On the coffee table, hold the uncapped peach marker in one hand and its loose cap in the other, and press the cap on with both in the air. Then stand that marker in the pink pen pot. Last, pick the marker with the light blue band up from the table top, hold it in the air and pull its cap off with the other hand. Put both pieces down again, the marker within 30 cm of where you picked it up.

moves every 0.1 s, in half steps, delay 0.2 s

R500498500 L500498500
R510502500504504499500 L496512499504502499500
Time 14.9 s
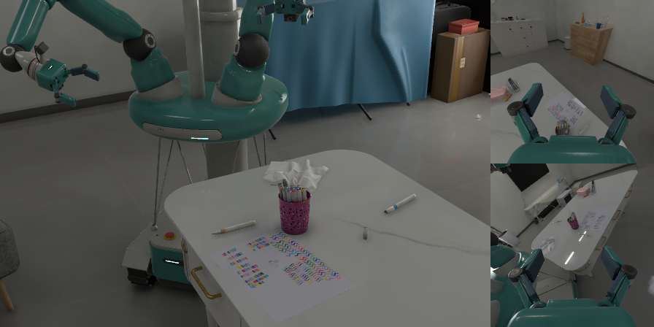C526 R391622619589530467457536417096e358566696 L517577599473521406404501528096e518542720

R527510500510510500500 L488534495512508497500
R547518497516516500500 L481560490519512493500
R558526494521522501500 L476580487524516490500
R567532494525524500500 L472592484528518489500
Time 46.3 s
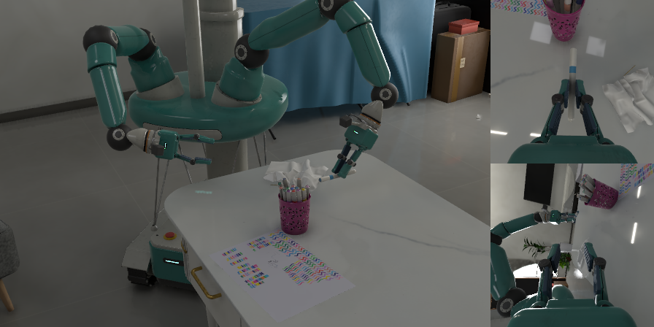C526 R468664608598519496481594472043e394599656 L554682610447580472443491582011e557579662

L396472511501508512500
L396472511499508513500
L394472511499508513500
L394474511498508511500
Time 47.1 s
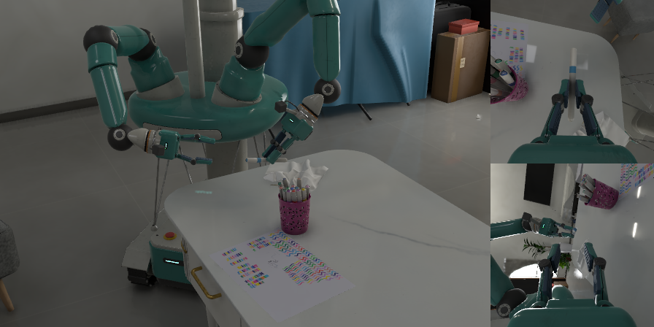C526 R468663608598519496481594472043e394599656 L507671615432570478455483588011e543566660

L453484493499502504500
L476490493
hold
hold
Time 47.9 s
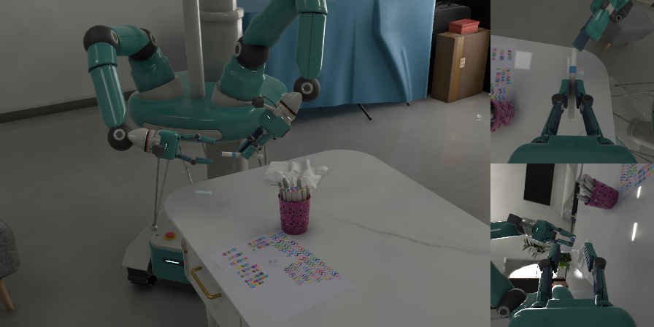C526 R468663608598519496481594472043e394599656 L493667614428567480458482589011e538564658

R534504498
R531504499
R527504500
R523502501
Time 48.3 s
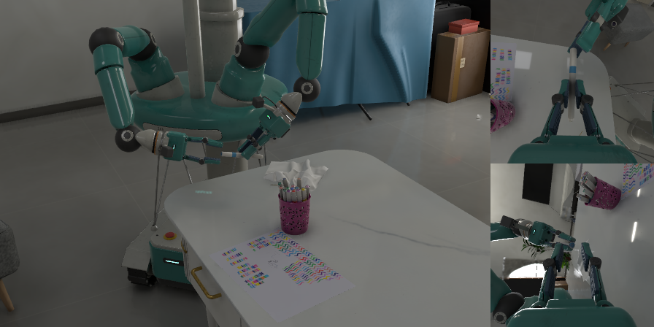C526 R474665607598520497480594472028e398601656 L493667614428567480458482589011e538564658

hold
R504498501
hold
R500498500500500500472
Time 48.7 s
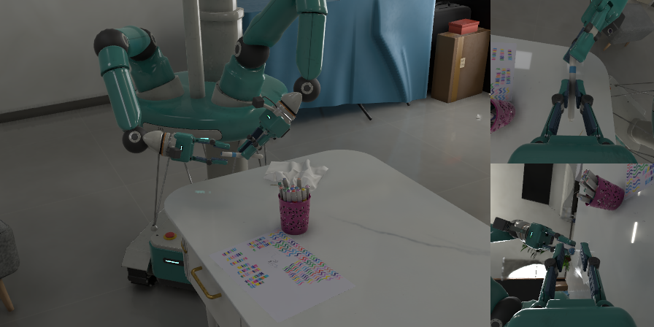C526 R478666607598520497480594472029e401602655 L493667614428567480458482589011e538564658

hold
hold
hold
R500496502
hold
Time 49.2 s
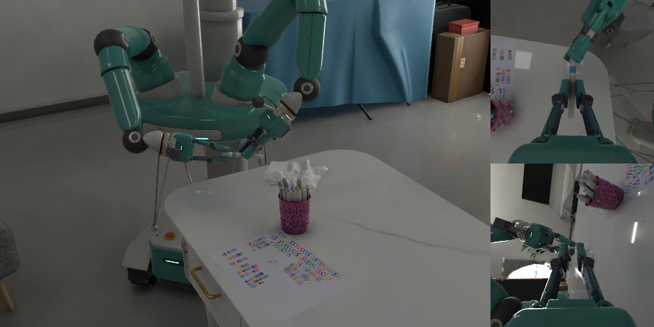C526 R478666607598520497480594472012e402602655 L493667614428567480458482589011e538564658

hold
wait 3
R498496499 L502498501
R493496498
R488494495 L505500503
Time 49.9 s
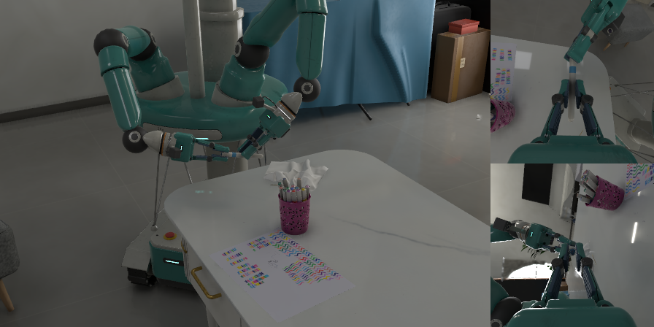C526 R478666607598520497480594472011e401602655 L493667614428566480458482589011e538564658

R484492492 L507500504
R476490487 L514502505
R477490489 L510500506
R479488489 L510502508
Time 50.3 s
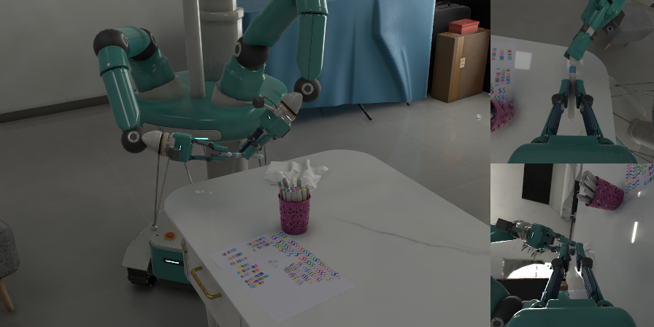C526 R476665606598520497480594472011e401602655 L493667614428566480458482589011e538564658

R479488489 L512502507
R486492493 L508500506
L502498501
hold
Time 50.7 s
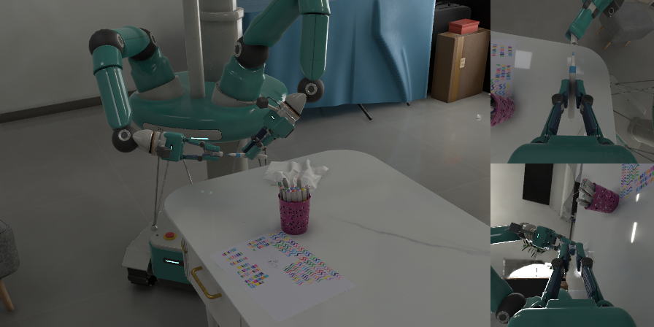C526 R471663604598520497480594472011e398602655 L496668615428567480458482589011e539564658

hold
R495508505490494509500 L523506501501496496500
R490520511479486517500 L551516498502492491500
R485528516469478524500 L576524498502488489500
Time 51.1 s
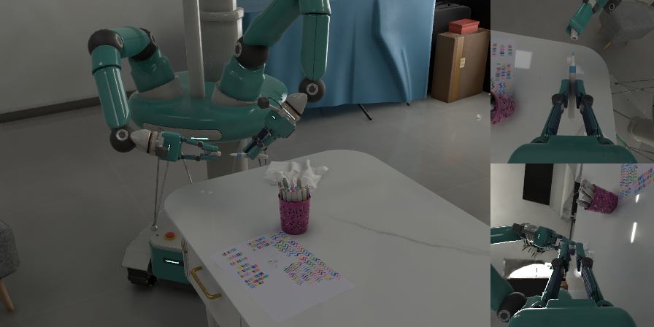C526 R470663604598520497480594472011e397602655 L496668616428567480458482589011e539564659

R482534519462474530500 L590532497501484487500
R478538520459472535500 L598534497502482483500
R478542522457470535500 L602536496502482483500
R478542520457470535500 L602536496502482483500
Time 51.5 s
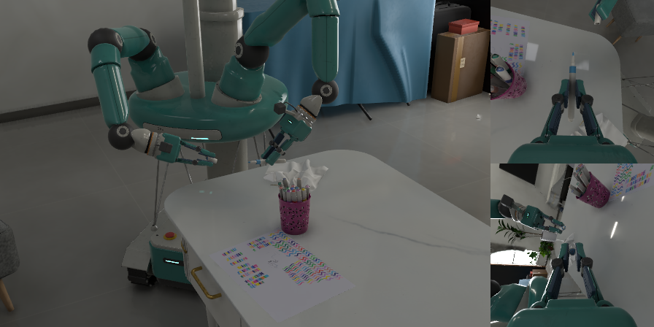C526 R467669606593536505471581449011e397601656 L511674615435572475449484585011e544567660

R476540518457472537500 L604536498502482483500
R476540520457472535500 L604534498502482483500
R478540520457470535500 L602534498502482483500
R478540518459470536500 L602534496502482483500
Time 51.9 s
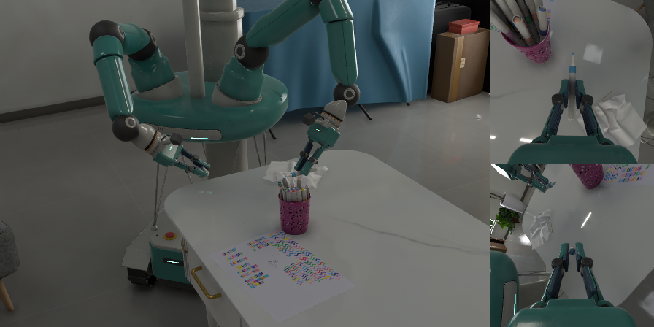C526 R462679611578562508468551420011e399595657 L534682614448580468437490577011e551571662

R478540518459472535500 L598536497502482483500
R479546515464476529500 L580544497503486485500
R484552512475482523500 L555550497502490489500
R493550506486492512500 L526546498
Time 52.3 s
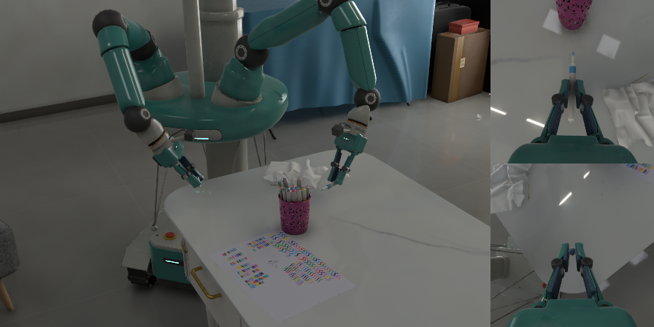C526 R457689615558581500480514403011e402589659 L557691614463585464426497567011e557578663

R499540502 L508536500
R498526500 L500522502
R500514500500500500500 L498514500
R500506500 L500506500
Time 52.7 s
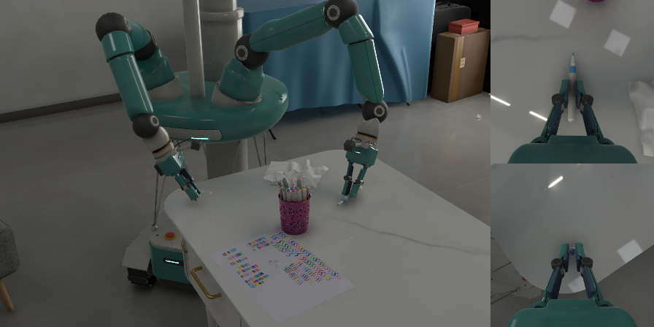C526 R455700616550587493487500401011e403592658 L564701613469587463423500564011e561586661

hold
hold
hold
R500496500500500500540 L498498500500500500540
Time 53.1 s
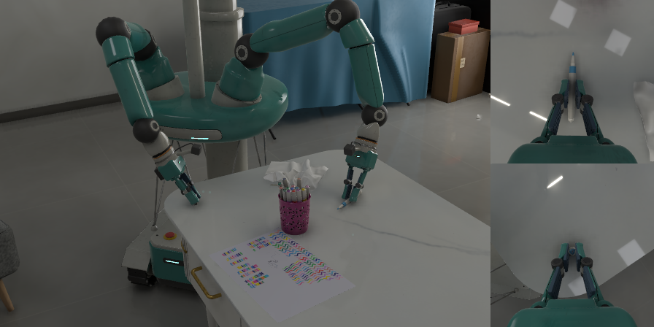C526 R455702616550587493487500401011e403594657 L564703613469587463423500564011e562588660

R500496500500500500540 L498498500500500500540
R500498500500500500540 L500498500500500500540
R500498502500500500540 L500498500500500500540
R500498502500500500538 L500498502500500500534
hold
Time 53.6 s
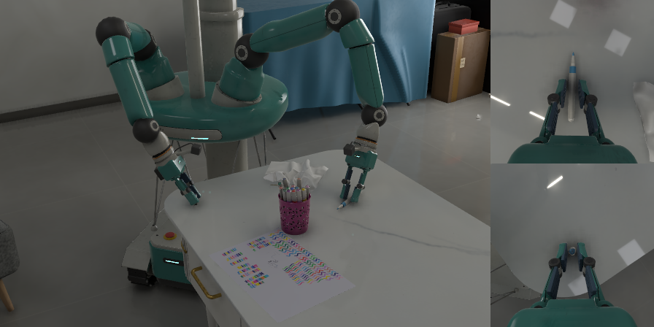C526 R455702616550587494487500401023e403594657 L564703613469587463423500564027e562588660

hold
hold
R496488501 L503488503
R490470502 L508470508
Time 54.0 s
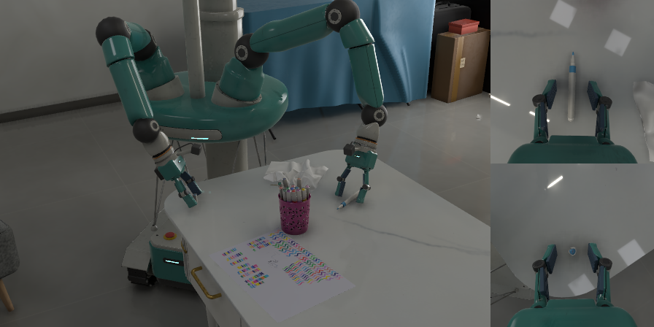C526 R455702616550587494487500401055e403594657 L564703613469587463423500564055e562588660

R482450502 L512450514
R476434504 L514432517
R476424504 L515424519
R478420503 L515420519
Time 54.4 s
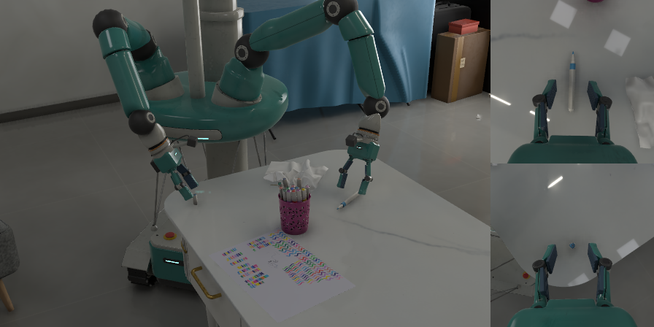C526 R452695616550587493487500401055e402589659 L566696615469587463423500564055e561583663

R481424505 L514424515
R484436504 L509436512
R490456502 L506456509
R496480501
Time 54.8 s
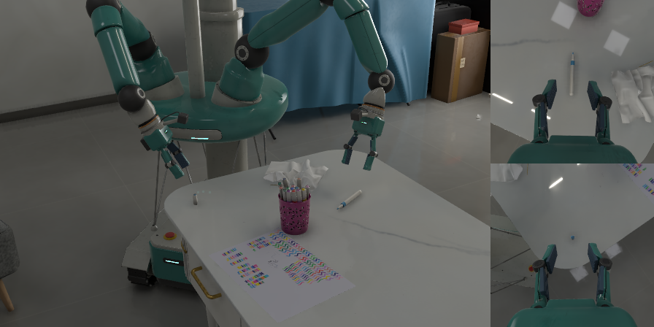C526 R447678617550587493487500401055e397577666 L569679619469587462423500564055e556571670

hold
L500500500
hold
hold
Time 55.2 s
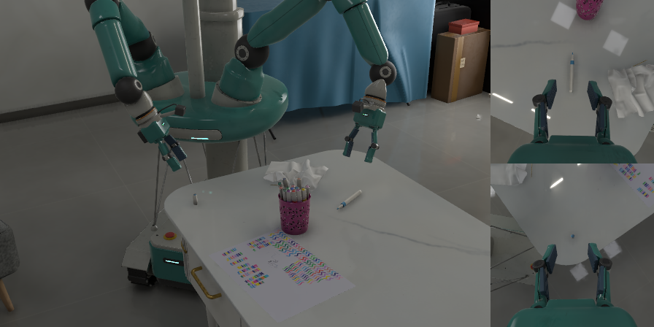C526 R446674617550587494487500401055e396574669 L570675620469587463423500564055e554568672

hold
hold
hold
hold
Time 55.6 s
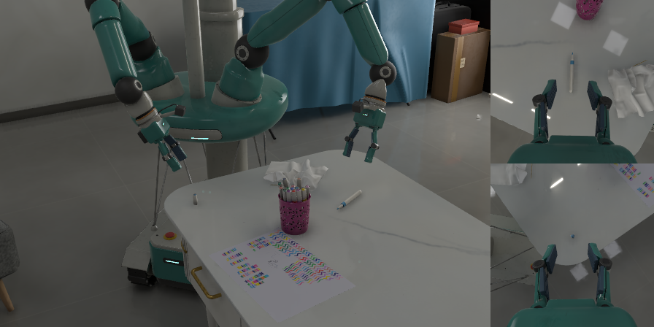C526 R446674617550587494487500401055e396574668 L570675620469587463423500564055e555568672

hold
hold
hold
hold
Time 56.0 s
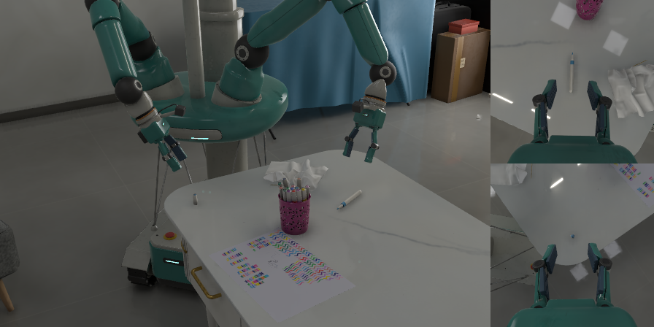C526 R446674617550587494487500401055e396574668 L570675620469587463423500564055e555568672

done
